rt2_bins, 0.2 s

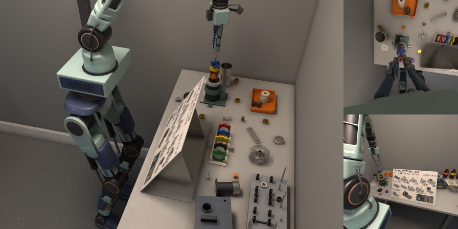R 473 238 294, 0 1 -100, 46 -89 -1, 16. Base. Camera 697 -1123 1109, -22 71 -66, 95 30 0

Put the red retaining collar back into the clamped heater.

0 130 128 121 128 128 130 255 128 128 128
